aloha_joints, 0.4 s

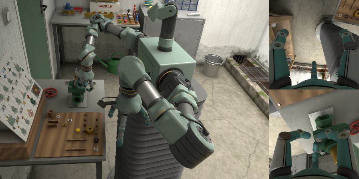R joints 98 64 -120 135 -137 91 -78, 353 -317 110, 7 -10 -99, 57 -81 12, 25, tips 0 -19 133, 17 10 132, -17 17 133. L joints 119 68 -81 137 -105 133 -35, 281 297 365, 0 0 -100, 50 -87 0, 142, tips 0 82 147, 71 -41 147, -71 -41 147. Torso joints 415. Base. Camera 486 890 967, -29 -77 -57, -95 29 9
[2.077, 1.195, -1.413, 2.398, -1.826, 2.324, -0.608, 1.00, 0.000, 0.082, 0.147, 0.071, -0.041, 0.147, -0.071, -0.041, 0.147, 1.709, 1.117, -2.090, 2.357, -2.385, 1.582, -1.358, 0.18, 0.000, -0.019, 0.133, 0.017, 0.010, 0.132, -0.017, 0.017, 0.133, 0.415, 0.000, 0.000, 0.000]

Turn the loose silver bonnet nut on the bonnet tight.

[2.074, 1.189, -1.415, 2.393, -1.828, 2.323, -0.607, 1.00, 0.000, 0.082, 0.147, 0.071, -0.041, 0.147, -0.071, -0.041, 0.147, 1.711, 1.142, -2.087, 2.302, -2.359, 1.561, -1.425, 0.16, 0.000, -0.019, 0.133, 0.017, 0.009, 0.132, -0.017, 0.009, 0.133, 0.415, -0.001, 0.001, 0.002]
